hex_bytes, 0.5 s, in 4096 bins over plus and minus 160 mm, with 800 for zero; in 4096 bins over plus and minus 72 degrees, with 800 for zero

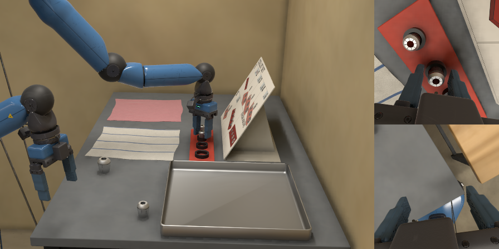R -312 585 1075, 14 99 -2, -42 4 -91, 94. L 65 670 1643, 0 100 0, 75 0 -66, 42. Base. Camera 711, 1 36 93, 100 -1 0

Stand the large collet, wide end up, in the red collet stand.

8008008008008008000006248C75EA7FE80284C868800800800
